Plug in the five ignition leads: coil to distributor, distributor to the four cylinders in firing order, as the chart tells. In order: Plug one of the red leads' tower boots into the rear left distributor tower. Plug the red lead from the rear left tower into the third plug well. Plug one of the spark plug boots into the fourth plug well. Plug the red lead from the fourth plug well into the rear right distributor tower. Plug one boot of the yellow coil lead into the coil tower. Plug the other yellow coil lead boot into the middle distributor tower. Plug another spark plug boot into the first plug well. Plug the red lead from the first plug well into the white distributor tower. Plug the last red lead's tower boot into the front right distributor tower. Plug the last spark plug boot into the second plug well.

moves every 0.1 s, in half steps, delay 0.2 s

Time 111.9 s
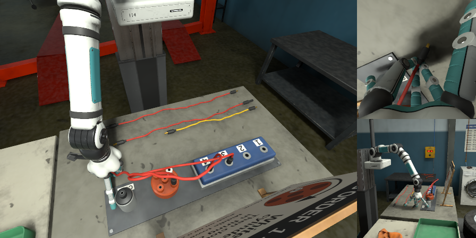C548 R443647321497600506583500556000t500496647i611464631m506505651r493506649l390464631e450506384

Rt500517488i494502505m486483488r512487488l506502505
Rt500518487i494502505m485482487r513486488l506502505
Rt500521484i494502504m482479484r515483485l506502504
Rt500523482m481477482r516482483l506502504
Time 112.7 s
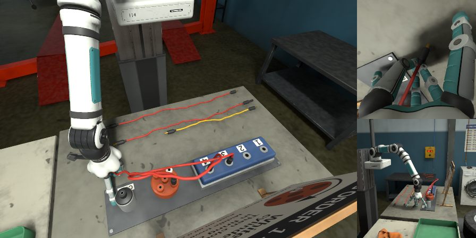C548 R443647321497600506583500556000t500497646i599468640m505504650r494505647l403469641e450506384

Ri496501502l504501502
Ri495501502m480476480
hold
hold
hold
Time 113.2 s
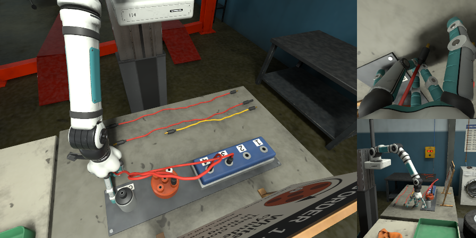C548 R443647321497600506583500556000t500497646i591470644m505504650r494505647l409470645e450506384

Rt500520483i502500499m483480483r514484484l499500499
Rt500503493i510497495m493493492r505497493l490497494
Rt500482501i518495489m505510498r494513500l487496492
Rt500479501i516495489m510517499r491517501l483494489
Rt500481503i512496491m509517501r492514502l485495489
Ri508497494m507511499r496507501
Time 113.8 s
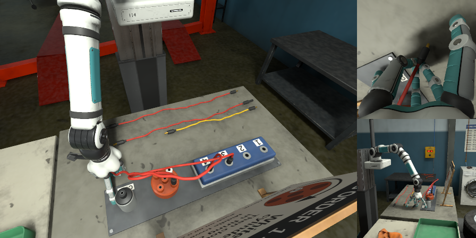C548 R443647321497600506583500556007t500488644i602467638m506507648r491510645l400467639e450506384

Ri505498496m503504499r499502500
hold
Rt500501501r500499500
Rt500501500m500499499
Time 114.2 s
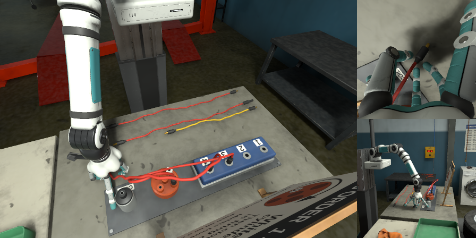C548 R443647321497600506583500556035t500475646i613463629m514521647r486521647l388463630e450506384

Rt500501500
hold
Rt500501500
R493498504m500499500
R481500507
R476500511
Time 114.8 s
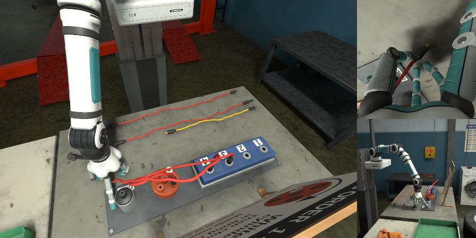C548 R443647321497600506583500556033t500476646i613463629m514520646r486520647l388463630e450506384

R480498513
R487498513
R489500509
R493500507
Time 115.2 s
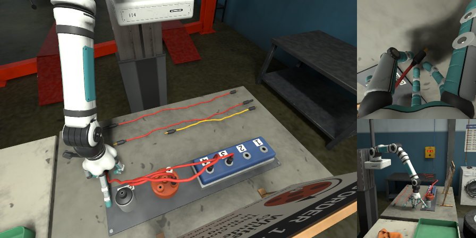C548 R438647323497600506583499556032t500476646i613463629m514519646r486520647l388463630e447505384

hold
hold
hold
R493500507t500503500m498498500r502497500
R489500512t500503499m498498499r502497499
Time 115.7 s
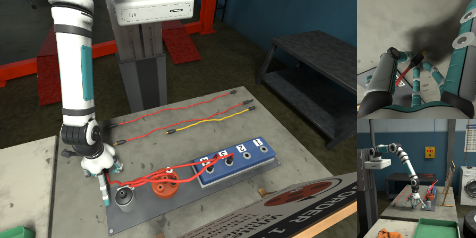C548 R437647324497600505583500556032t500476646i613463629m514519646r486520647l388463630e446505384

R492500510t500511495i497501502m494492496r507491495l502501502
Rt500501501i500500499m499499501r501498500l500500499
Rt500504498i499500501m497497498r503496498l501500501
Rt500506497i496501504m496495497r504494497l504501504
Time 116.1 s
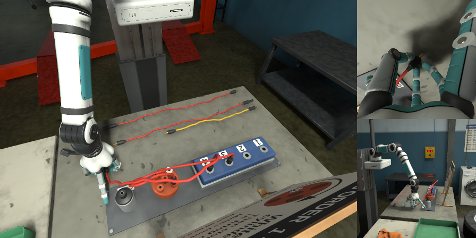C548 R435647326497600506583499556023t500481645i612464630m512516645r489516645l388463630e445504384

R499498503i494502505m496495497l506502505
Rt500504499i494502505m498498499r502496498l506502505
Rt500503499i494502505m500499500l506502505
Rt500501500i494502505m501501501r500498500l506502505
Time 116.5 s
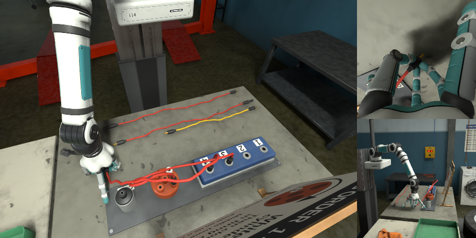C548 R435648326497600506583500556015t500484644i608465633m509512643r491513645l392465633e445504384

Rr500499500
Rt500506497i500501500m497497498r504494497l500501500
Rt500512493i501500499m494492494r507490493l499500499
Rt500513492i500500499m494491494r508489492l500500499
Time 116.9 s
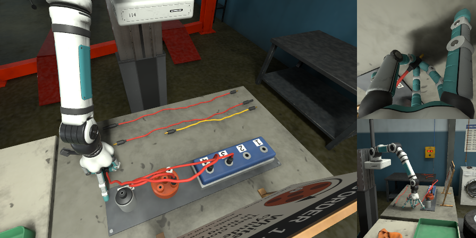C548 R435648326497600506583500556016t500484645i601467639m509513644r490513645l398467639e445504384

Rr508489493
Ri501499499m494491494r507489493l499500499
Rt500511494r506489494
Ri503499498m494492495l497499498
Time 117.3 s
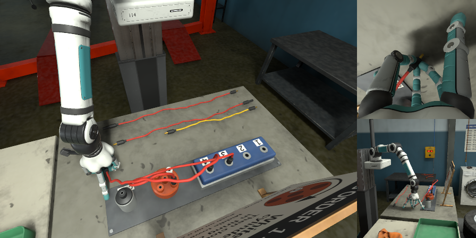C548 R435648326497600506583500556012t500487643i598468641m508511643r492512644l402468641e445504384

Rr506490494
hold
hold
hold
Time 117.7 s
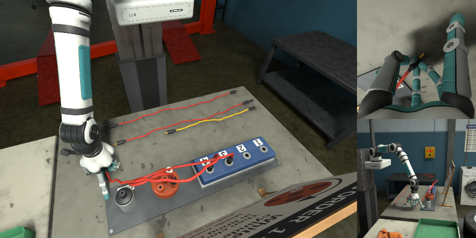C548 R435648326497600506583500556010t500487644i598468641m508510643r492511644l403469642e445504384

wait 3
R501474502
R501448502498498501500
R503432501494496513500t500513492m493491493r507488492
R507430500488494526500t500512493m493492494r506489493
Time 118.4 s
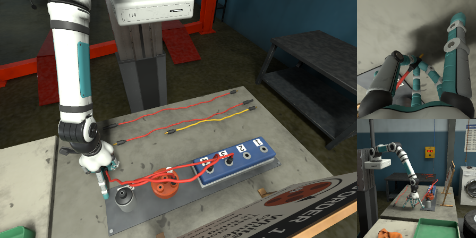C548 R435644325497600505583500556010t500487644i598468641m507510643r492511644l402468642e445503385

R517436496483490530500t500513492m493491493r507488492
R523446495478488528500t500515491m492489492r509487491
R530454491472488520500t500517488m491488490r510485489
R537456484470486509500t500515491i501500499m492489492r509487491
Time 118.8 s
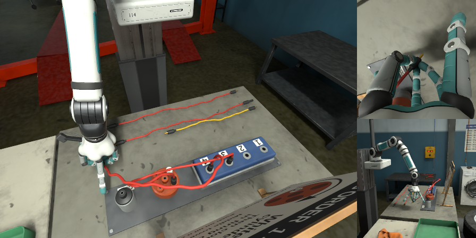C548 R437630324479598494578520560010t500487643i598468641m507510643r492511644l402468641e452488388

R544456479469484496500t500511493m494492494r506489493l499499499
R552456477469482482500
R551460479474484474500
R546466480479486471500t500513492m493490493r508488491l497499498
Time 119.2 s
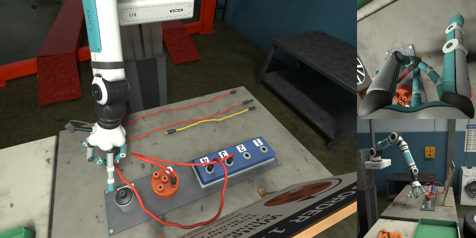C548 R448619319481593467570536562009t500487644i595469643m506510643r492511645l403468642e458475394

R544470476481486470500t500516489m492488491r510486489
R544470476482486471500t500518488m491486490r511484488
R547472477483486470500t500519487
R549470476484484468500t500517489m492488492r510486490
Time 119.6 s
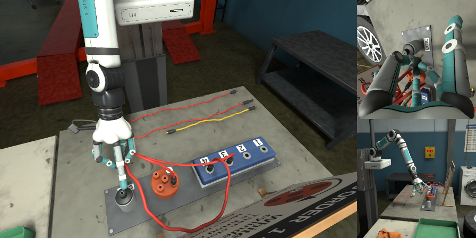C548 R459612313505588453571530564009t500488643i595469643m506510643r492511644l402468641e456471397

R553464471488482463500t500513492m494491494r508489492l499500499
R556462469494478464500t500516490m493489492r509487490
R554468473502478470500t500514492m494490493r508488492
R549480476510478479500t500513492m495491494r508489492
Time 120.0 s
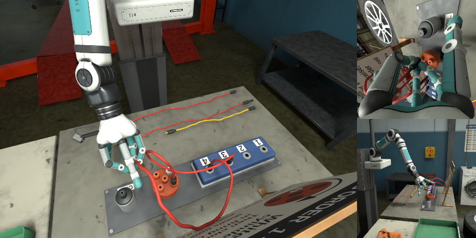C548 R472605307534579449568518572009t500488644i595469643m506510644r492511645l404468642e453471396

R546502480517478486500
R545526485520480494500
R541546490513488499500m494490494
R537556495
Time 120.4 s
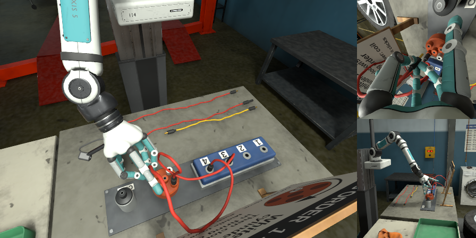C548 R481604303549579463558503582009t500488644i595469643m506510644r493511645l405469643e453476393

R529550501
R518536503
R507518503
hold
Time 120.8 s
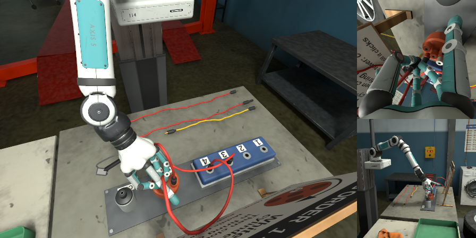C548 R489616302550580468555499584009t500488644i595469643m506510644r492512645l405469643e457488388

hold
hold
hold
R496506505502500503500
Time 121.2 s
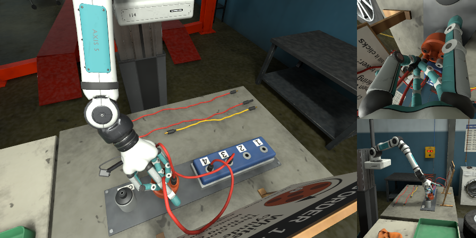C548 R489617302550580467555500584011t500487645i595469643m506510644r492513646l405469643e457488388

R493514507503500505500
R494510506
hold
hold
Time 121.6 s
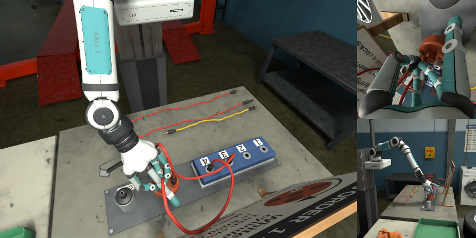C548 R488619303549582469555499584011t500486645i595469643m506510644r492513646l405469643e457489387

hold
R499498503499498503500
R501500502499496506500
R504502500
R506502498
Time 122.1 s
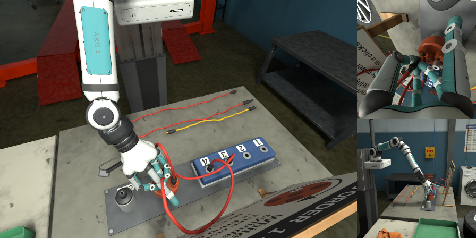C548 R488619303547582469554501584011t500486645i595469643m506510645r492513646l405469643e457489387

R503502501
R501506502t500517489m492488491r510484489
R496508505495500492500t500520487m491486490r511482488
R493512507489500483500t500522485m490485488r513481486
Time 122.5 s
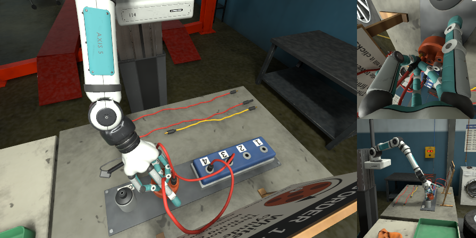C548 R489620302547583469553501585011t500486645i595469643m506510644r492513646l405469643e458490387

R491514508486500478500
R493512507485500481500
R496508505490500488500
hold
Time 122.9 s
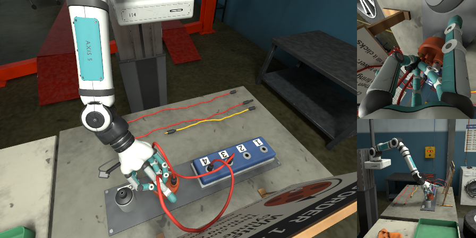C548 R487621303557574463553501584011t500487645i595469643m505511644r492513646l405469643e454492387

hold
hold
hold
hold
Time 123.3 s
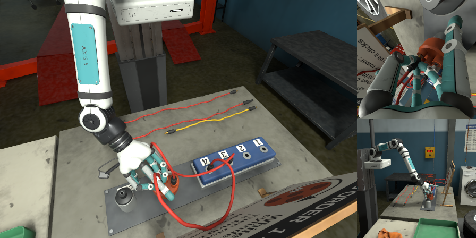C548 R487622303559570461553502585011t500487645i595469643m506511644r492513646l405469643e452494386

hold
R498506501503500498500
R498512501506500494500
R498516501
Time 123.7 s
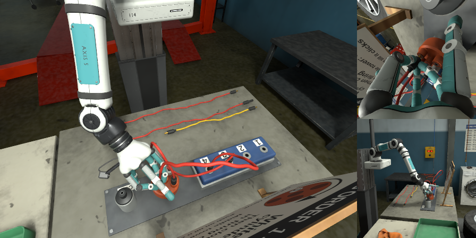C548 R487622303560570461553501585011t500487645i595469643m506511644r492513646l405469643e452494386

R498518501
R501524502
R503526501m493483489r515481485
R504524502m493483488r515481485
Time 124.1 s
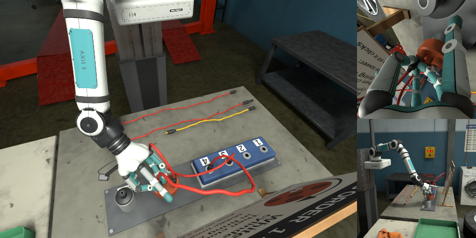C548 R486623303562569463553498585011t500488644i595469643m504512644r490513646l405469643e451497385

hold
hold
hold
R501506502t500515490i504499497m495487492r512485489l496499497
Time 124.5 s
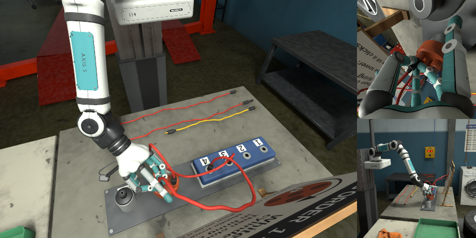C548 R487624303562569462553498585011t500488644i595469643m503512644r490513647l405469643e451498385

R501498502t500505497i501500499m498495498r504495497l499500499
R501498502t500499500i501500500m499500500r499500500l499500500
Rm500501499r499500500
Rt500499500
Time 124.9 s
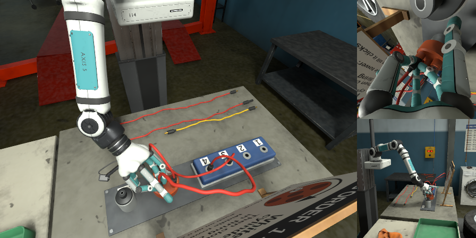C548 R487624303561570463553498585013t500487644i593470645m504512645r490515647l407470645e451497385

R498496504m501501499r499500499
R489486509t500496500i504499498m503503500r498502499l496499498
R476474518t500492501i508497495m506505501r496504499l492497495
R459462533t500492502i511496492m507505502r497504499l489496492
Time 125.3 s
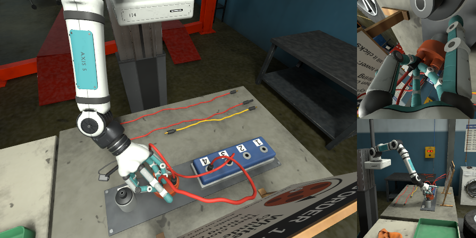C548 R486624303561570463553498585017t500486644i595469643m505514644r488516647l405469643e451497385

R449456547i508497494m506503502r499502500l492497494
R445460559i506498495l494498495
R445468563500498500500t500499501i505498496m502501501l495499496
R451476560
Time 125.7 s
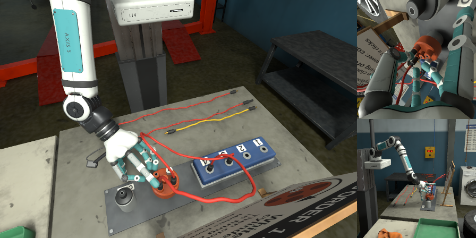C548 R477616311561570462554498584030t500477646i606466636m512518646r486519646l394466636e447488389

R460482552502500499500l496499497
R477488531i504499497m501500500l496499496
Ri504499496l496499496
Ri504499496
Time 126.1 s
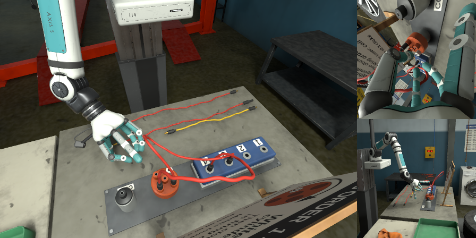C548 R467611323561570463554498584031t500477647i609465633m513519646r486519646l391465633e439478394

Rl498499498
hold
hold
Rl496499496
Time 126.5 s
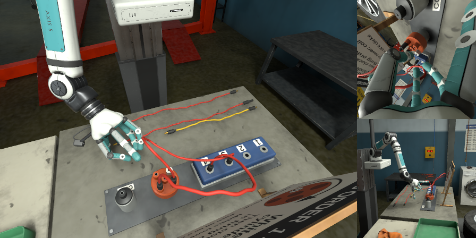C548 R467611323561570463553498584031t500477647i612464630m514519646r486519646l391465633e439478394

hold
hold
hold
hold
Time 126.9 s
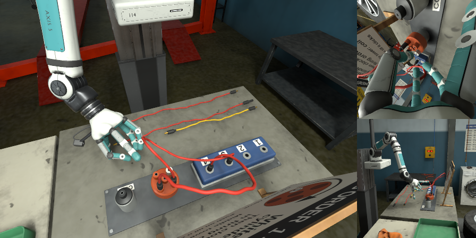C548 R467611323561570463553498584031t500477647i613464629m514519646r486519646l391465633e439478394

hold
R519496511502502499500
R539494520501504497500
R551492524502506496500
R556490524502510496500
